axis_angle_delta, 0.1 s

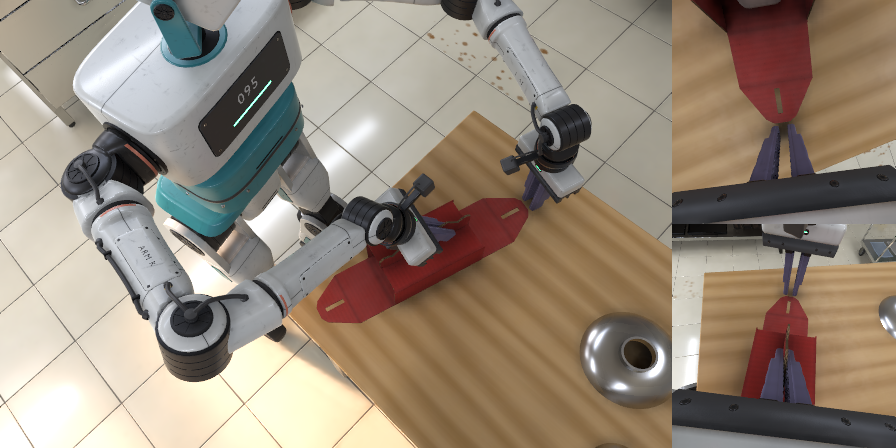R 476 64 87, 28 50 -82, 87 -49 0, 4. L 577 245 12, 0 1 -100, -87 49 0, 14. Base. Camera 633 -328 1063, -32 28 -91, 82 56 -12

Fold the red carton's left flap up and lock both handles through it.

right position: 0.0 0.0 -0.3; rotation: -0.54 0.84 -0.07 0.3; gripper: 0.5
left position: -0.4 -0.8 0.1; rotation: -0.80 -0.35 -0.48 0.2; gripper: 1.4
base: 0.0 0.0 0.0
